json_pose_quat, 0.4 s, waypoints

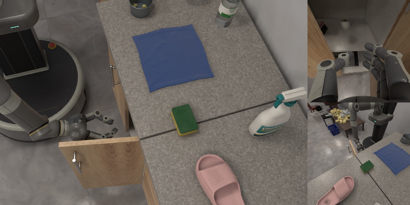R 544 337 109, 11 92 -38, 99 -12 0, 28, tips 0 -26 176, 30 24 178, 0 25 178, -30 24 178. Camera 1066 278 1410, -40 19 -90, 31 95 6
{"arm": {"position": [0.544, 0.337, 0.109], "rotation": [0.369, -0.622, -0.550, -0.417], "gripper": 0.028, "thumb": [0.000, -0.026, 0.176], "index": [0.030, 0.024, 0.178], "middle": [0.000, 0.025, 0.178], "ring": [-0.030, 0.024, 0.178]}}

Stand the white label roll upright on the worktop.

{"arm": {"position": [0.540, 0.339, 0.049], "rotation": [0.377, -0.620, -0.551, -0.413], "thumb": [0.000, -0.027, 0.176], "ring": [-0.030, 0.025, 0.178]}}
